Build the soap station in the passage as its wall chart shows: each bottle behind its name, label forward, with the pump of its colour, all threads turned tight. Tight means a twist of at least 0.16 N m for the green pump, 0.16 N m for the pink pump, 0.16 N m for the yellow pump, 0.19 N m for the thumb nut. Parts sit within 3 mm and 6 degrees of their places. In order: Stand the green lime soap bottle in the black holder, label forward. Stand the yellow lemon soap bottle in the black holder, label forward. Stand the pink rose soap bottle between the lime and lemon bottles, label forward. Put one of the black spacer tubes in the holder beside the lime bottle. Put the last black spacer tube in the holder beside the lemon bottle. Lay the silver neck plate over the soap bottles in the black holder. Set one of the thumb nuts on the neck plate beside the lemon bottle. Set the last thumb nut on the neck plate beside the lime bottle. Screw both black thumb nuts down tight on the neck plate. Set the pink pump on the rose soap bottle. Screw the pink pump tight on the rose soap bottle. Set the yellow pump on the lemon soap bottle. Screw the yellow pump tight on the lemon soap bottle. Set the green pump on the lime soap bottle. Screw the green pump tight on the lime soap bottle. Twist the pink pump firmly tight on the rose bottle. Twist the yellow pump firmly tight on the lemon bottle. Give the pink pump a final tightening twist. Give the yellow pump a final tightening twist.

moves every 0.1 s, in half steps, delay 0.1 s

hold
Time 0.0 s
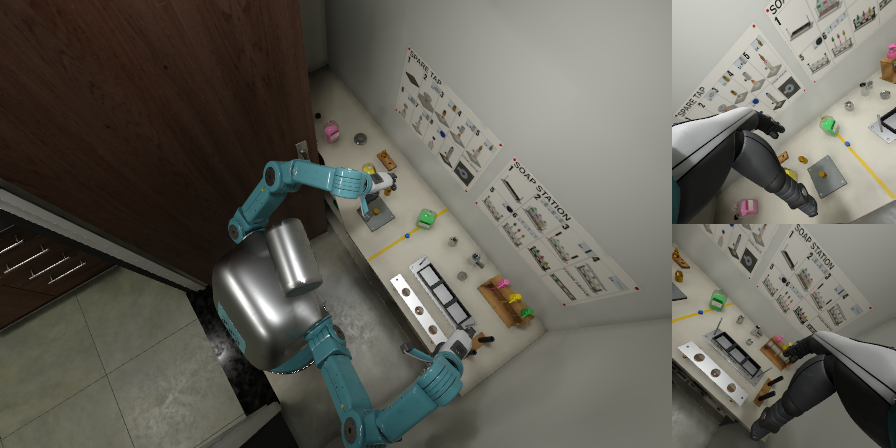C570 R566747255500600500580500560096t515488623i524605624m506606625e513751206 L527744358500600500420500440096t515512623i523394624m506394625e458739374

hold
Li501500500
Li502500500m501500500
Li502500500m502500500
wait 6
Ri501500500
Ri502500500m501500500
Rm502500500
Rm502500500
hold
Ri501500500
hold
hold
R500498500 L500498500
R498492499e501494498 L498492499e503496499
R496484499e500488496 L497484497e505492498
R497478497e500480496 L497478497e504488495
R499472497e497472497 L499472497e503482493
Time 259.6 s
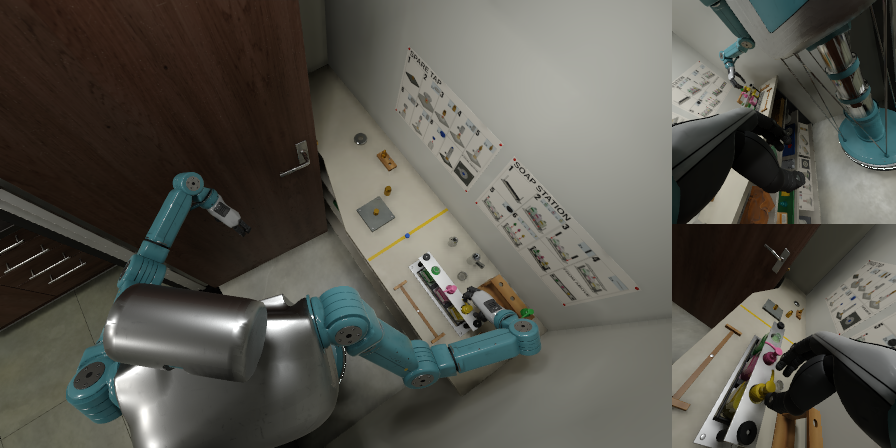C570 R601788283498600503455496589036t515521624i524572625m507572626e549742243 L414779349503600498413503549045t516483625i524424626m506423626e371730299

R500518500500410500500e563440553
R502530500500438500500e537470557
R500538500500466500500
R500540500
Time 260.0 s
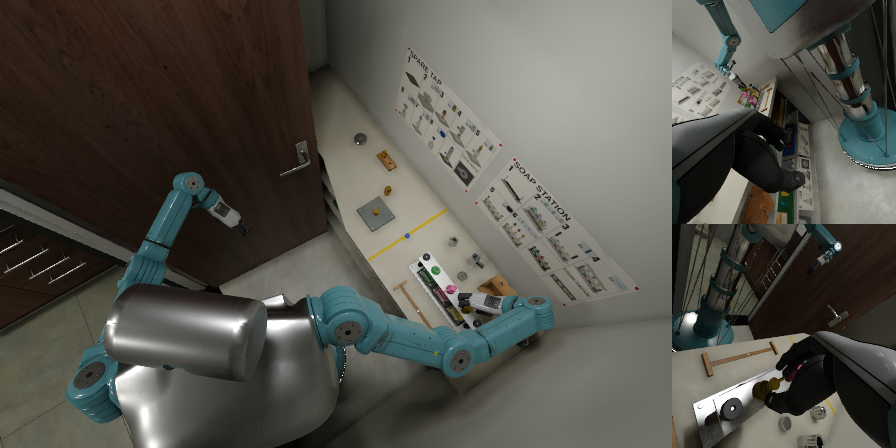C570 R601792283496600501410496543036t515521624i524572625m507573626e563729252 L414779349503600498413503549045t516483625i524424626m506423626e371730299

R500534500
R500522500500500500500
R500512502
hold
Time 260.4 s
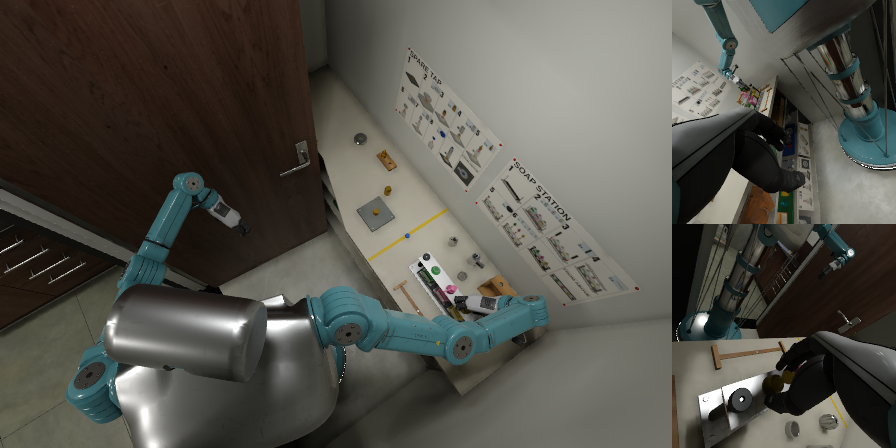C570 R601799283496600501408496538036t515521624i524572625m507573626e565729258 L414779349503600498413503549045t516483625i524424626m506423626e371730299

hold
hold
hold
hold
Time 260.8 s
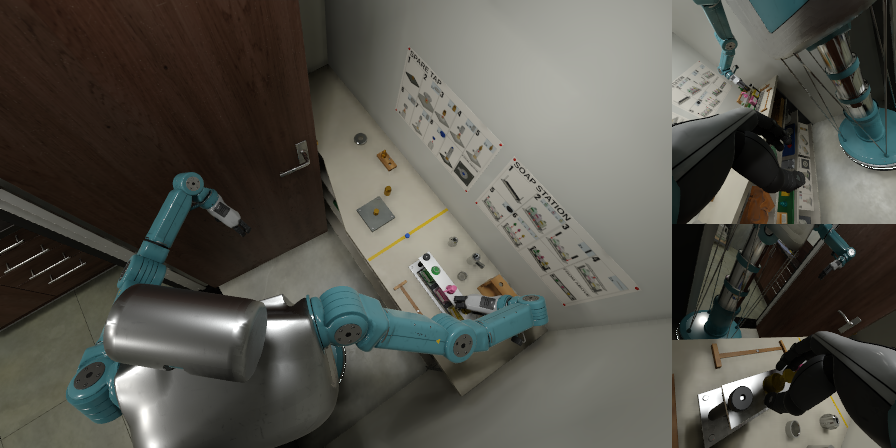C570 R601799283496600501408496538036t515521624i524572625m507573626e565729259 L414779349503600498413503549045t516483625i524424626m506423626e371730299

hold
Rt500504500i500497500m500496500
R502502498500502500500t500509500i500492500m500490500
R502502498500514500500t500503499i500499500m500498499
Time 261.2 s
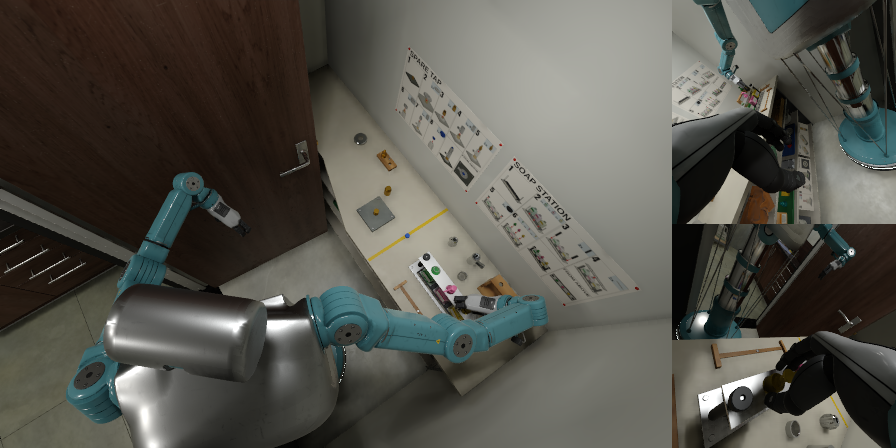C570 R601799283496600501408496538032t515523624i524570625m507570626e565729259 L414779349503600498413503549045t516483625i524424626m506423626e371730299

R500500500500534500500t501513497i499494499m499494498
R500500498500568500500t500503500i500496500m500496500
R500500498500598498500t500497501m500501501
R499500496500614500500t500504499i500499499m500499499
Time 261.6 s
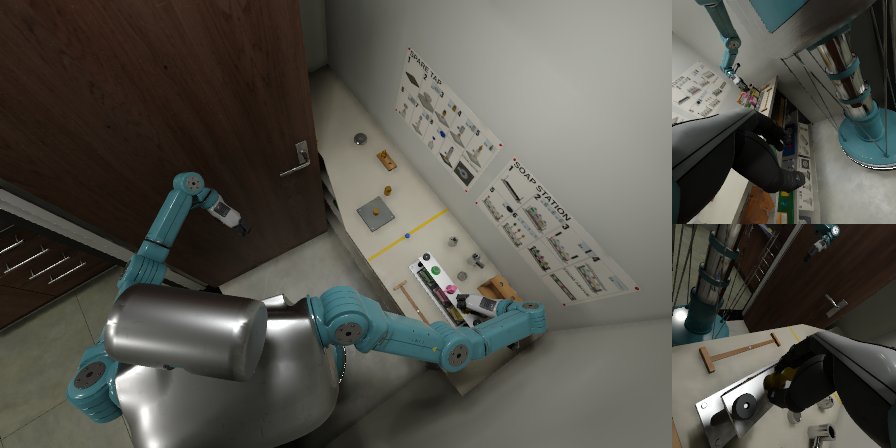C570 R602800283497600502421497561021t515529624i524566625m506565625e561733251 L414779349503600498413503549045t516483625i524424626m506423626e371730299

R499500496500616500500t502518494i499494498m499494497
R500502498502616500500t503529489i498489496m499487494
R500500500502616498500t503529489i498487496m499487495
R498500500502616500500t503528489i498485496m499486495e390554484
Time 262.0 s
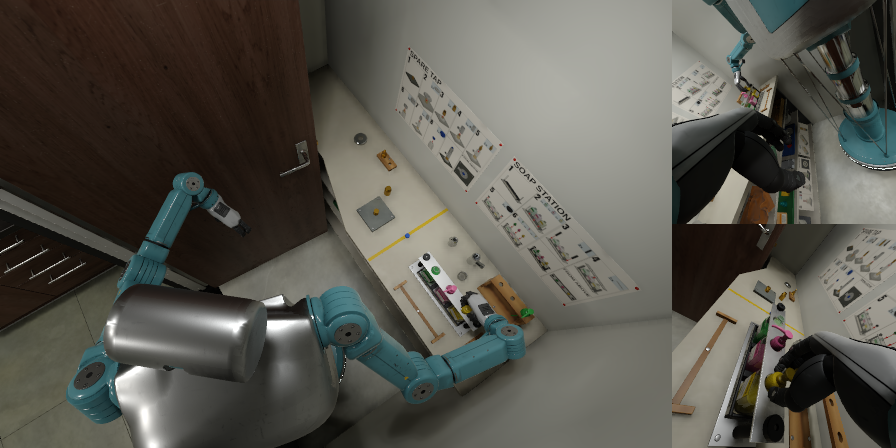C570 R601800282499600502493497600019t515531623i524565625m506564624e541745235 L414779349503600498413503549045t516483625i524424626m506423626e371730299

R498500500502616500500i498485495
R498500502500616500500e404558545
R498500502500614500500t503527489i498486495m500489495
R500500502500614498500t503525490i498487496m500490496e426556614
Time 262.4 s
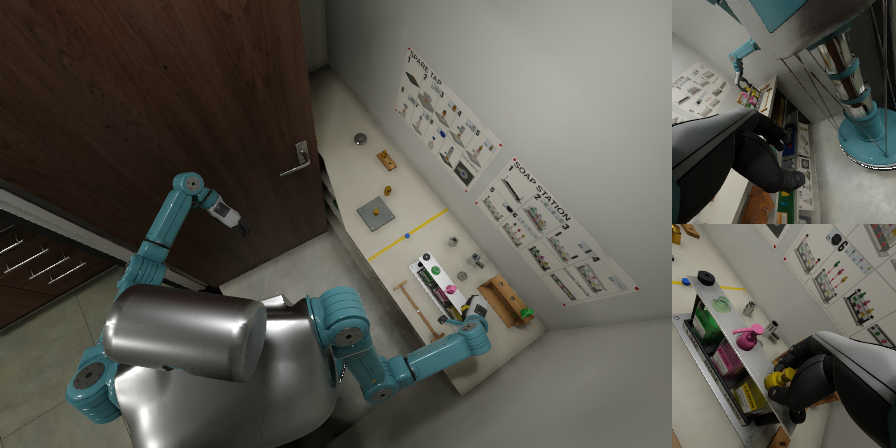C570 R601800282502600502571497570018t516531624i524565625m505563624e519757236 L414779349503600498413503549045t516483625i524424626m506423626e371730299

R500500502500616498500t503524491i498488496
R498500502500618500500t502523491m500491496
R500500502498616500500t502523492
R500500502498616500500t502522492i498489497m500491497
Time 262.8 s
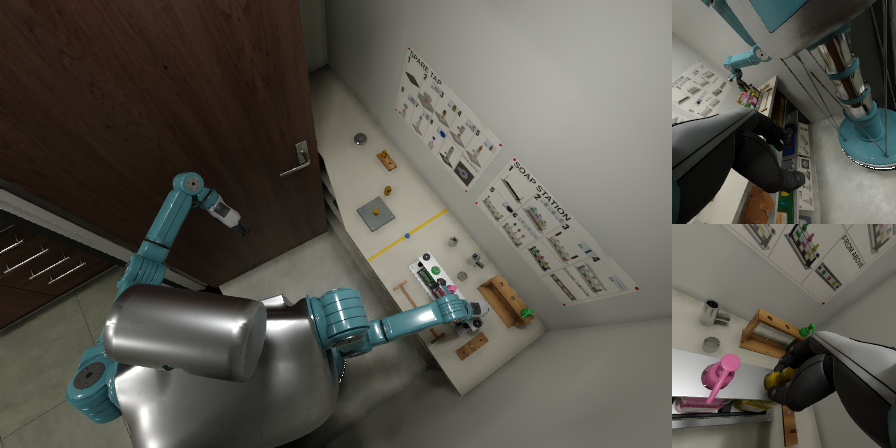C570 R601800283503600501600497493018t516531624i524565625m506563624e507766264 L413779349503600498413503549045t516483625i524424626m506423626e371730299

R500500502498616500500m500492497e534474632
R500500502498616500500
R502500502498616500500t501521493
R502500502498616500500
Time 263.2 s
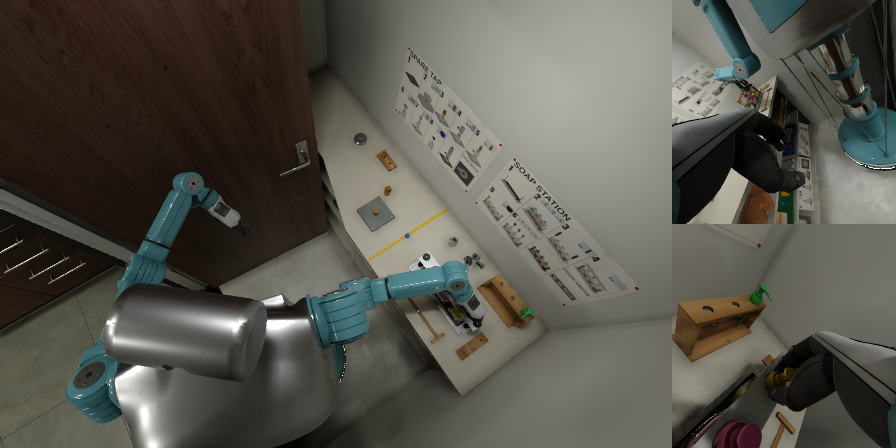C570 R601800283502600498560497420018t516531624i523565625m506563625e512761292 L414779349503600498413503549045t516483625i524424626m506423626e371730299

R502500500498616500500
R502500500498614502500
R502500500498606502500
R500500500498568500500t502518494i499492497m500494497
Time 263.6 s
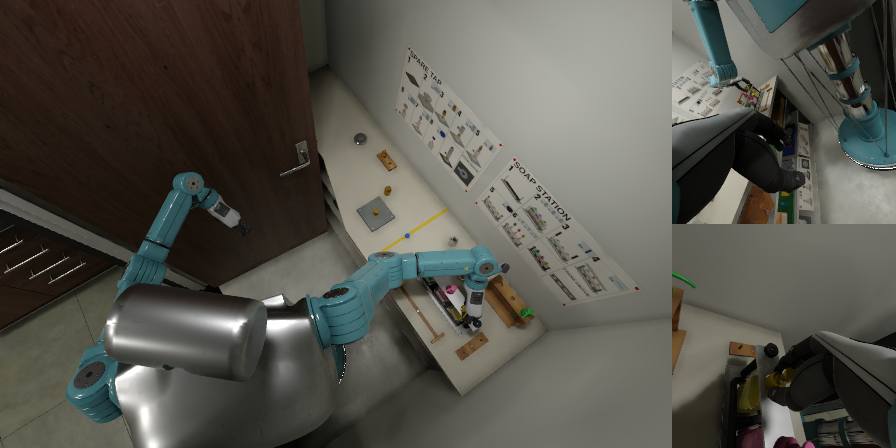C570 R601800283499600497479497402018t515530624i523564625m506563625e534748305 L414779349503600498413503549045t516483625i524424626m506423626e371730299

Rt504520493i499492497m499492497
Rt505521492m499490496
Rt505523491i499491497m499489496
Rt505525491i499489497m499488496
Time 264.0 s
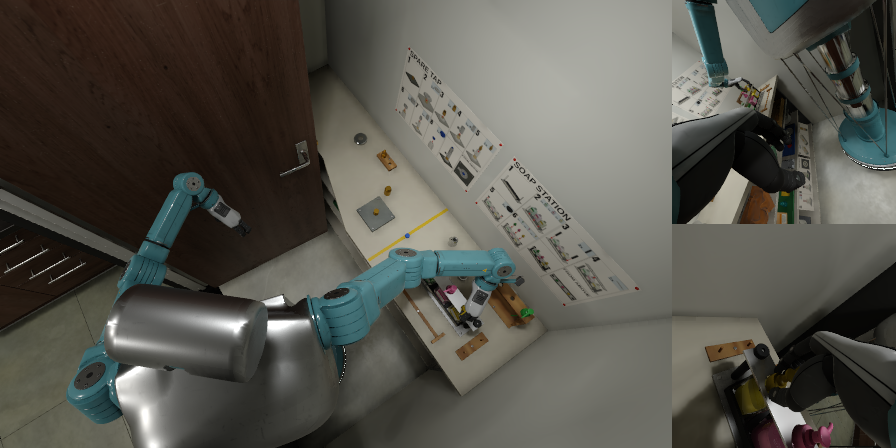C570 R601800283498600497451496413019t514530624i523564625m507565625e543742305 L414779349503600498413503549045t516483625i524424626m506423626e371730299

Rt504525491
Rm498488495
Rt504523492i498491497m498490496
Rt502511497i499496499m499495498
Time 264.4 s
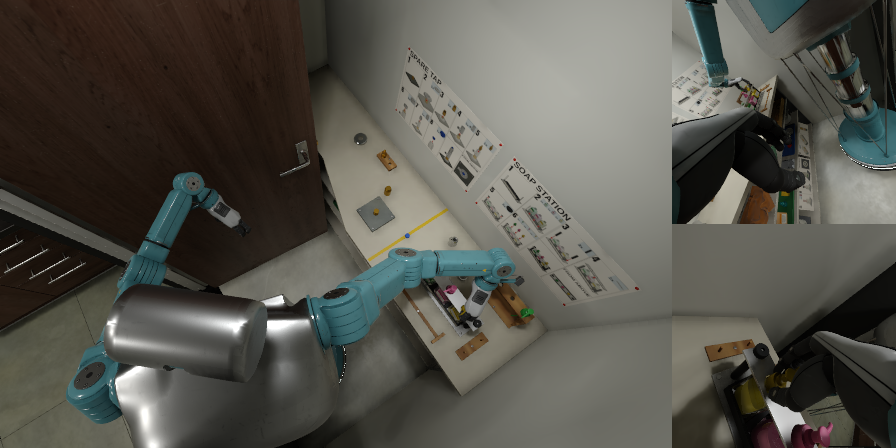C570 R601800283498600497451496413019t514530624i524563625m507564625e543742305 L414779349503600498413503549045t516483625i524424626m506423626e371730299

Rt500499500i500501500m501500500
Rm501501500
Rt500499500i500502500m500502500
Rt500499500i500502500m500502500
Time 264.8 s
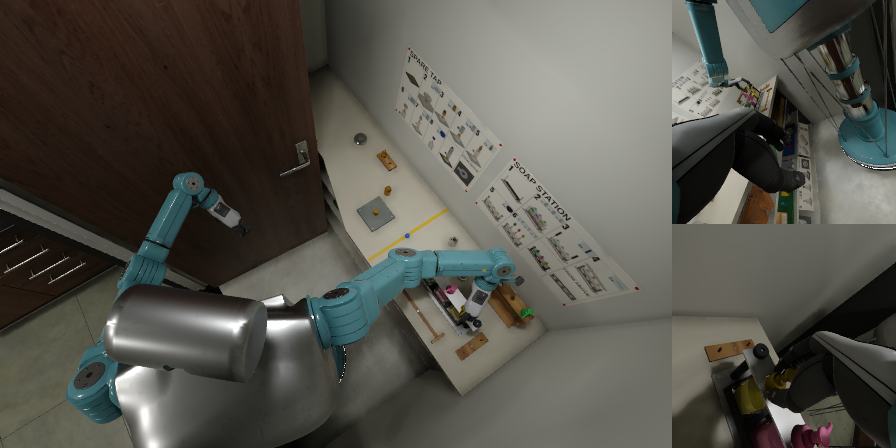C570 R601800283498600497451496413022t514528624i524565625m508566625e542742305 L414779349503600498413503549045t516483625i524424626m506423626e371730299

Rt500498500i500503500m500503500
Rt500498500i500502500m500503500
Ri500501500
R500498500500490500500
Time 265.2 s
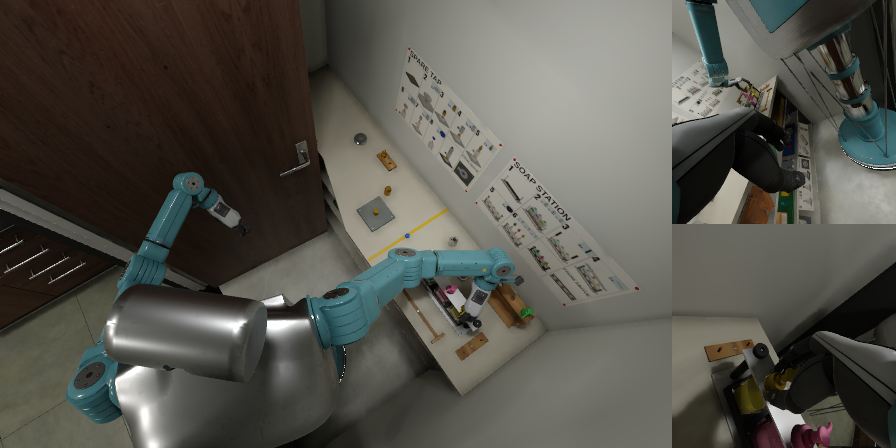C570 R601800283498600497451496413027t514526624i524568625m508568625e542742305 L414779349503600498413503549045t516483625i524424626m506423626e371730299

R502498500500476500500
R502500500500446500500t501499500
R500502498500414500500i500501500m499500500
R498502500500396500500
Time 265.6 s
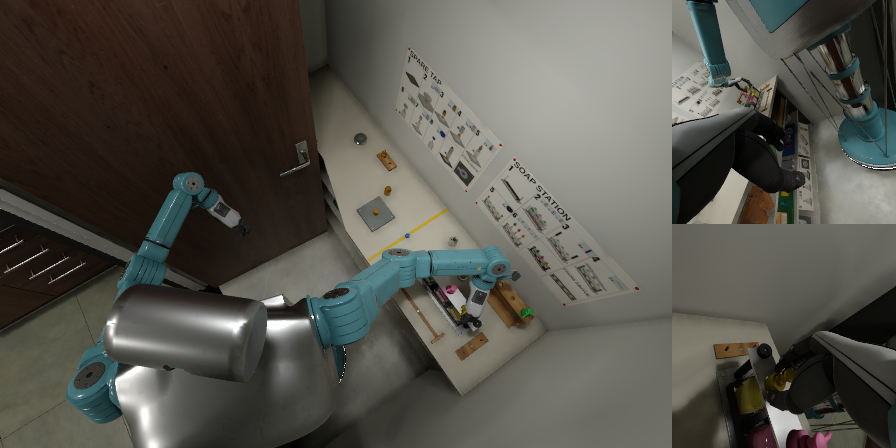C570 R601800283499600497470496405028t514526624i524568625m508569625e537746305 L414779349503600498413503549045t516483625i524424626m506423626e371730299

R498500500500390500500
R498500498500390500500
R500500498500396500500
R500498498500428500500
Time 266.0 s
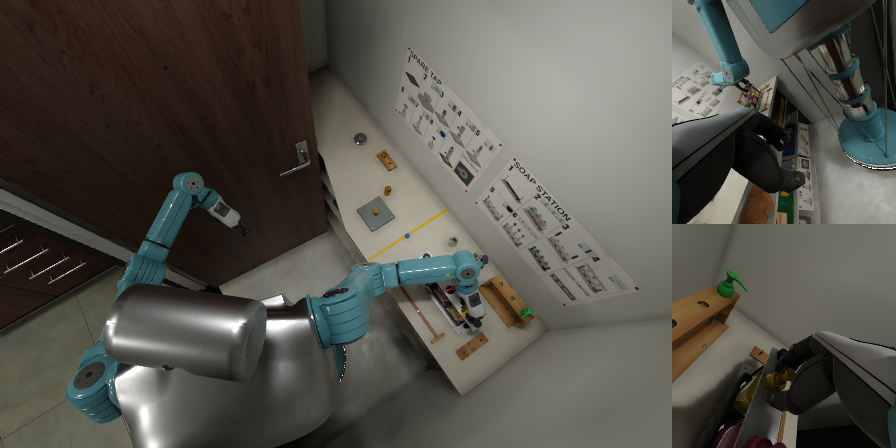C570 R601800283501600497547497412029t515525624i524569625m507569625e516759298 L414779349503600498413503549045t516483625i524424626m506423626e371730299

R500498500500470500500
hold
hold
hold
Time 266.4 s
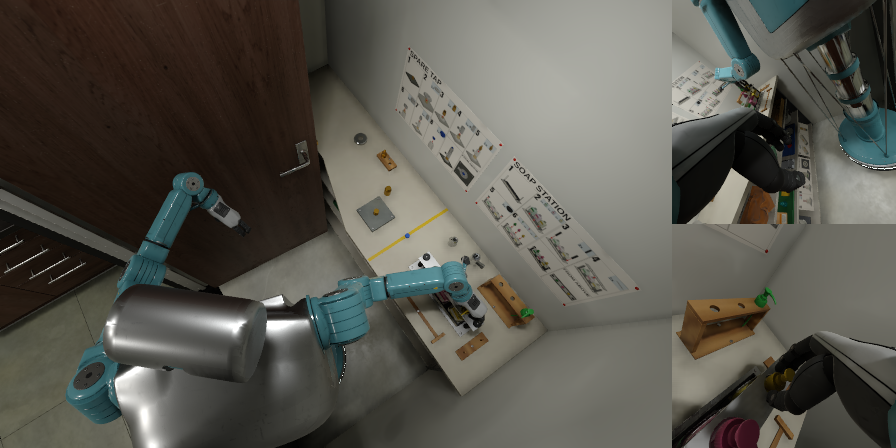C570 R601800283502600497573497431029t515525624i524569625m507569625e510762291 L414779349503600498413503549045t516483625i524424626m506423626e371730299

R500500498
hold
hold
Rt500503500i500496500m500496500
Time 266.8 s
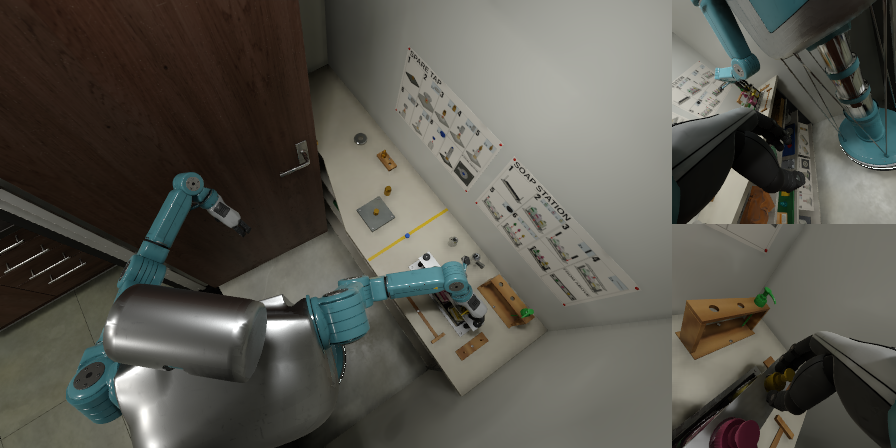C570 R601800283502600497572497431029t515525624i524569625m507569625e510762291 L414779349503600498413503549045t516483625i524424626m506423626e371730299

hold
Rt500503500i500496500m500496500
Rt500503500i500496500m500496500
Ri500501500m500496500
